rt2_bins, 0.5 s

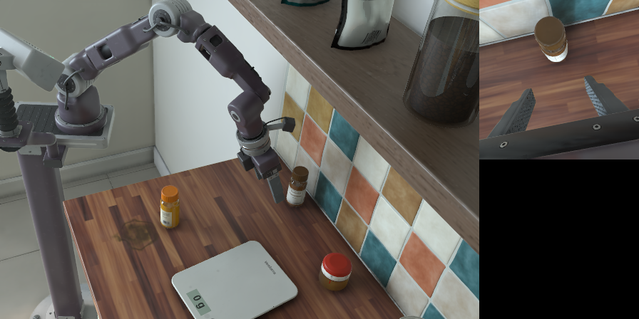R 581 -228 77, 32 13 -94, 40 -92 1, 76. Camera 399 -1158 952, 9 76 -65, 100 -4 8

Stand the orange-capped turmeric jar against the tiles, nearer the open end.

0 44 104 151 128 128 128 79
